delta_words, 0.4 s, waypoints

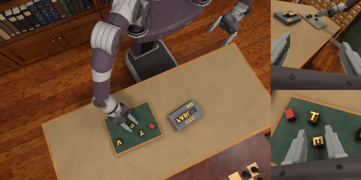R -26 894 75, 56 70 -44, -62 0 -79, 36. L 402 807 502, -64 8 -76, -74 -33 59, 94. Base. Camera 959, -1 96 27, 100 1 0

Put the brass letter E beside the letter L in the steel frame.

R left 1 down 24 tipaway 0 L right 0 tipaway 0 B500500500
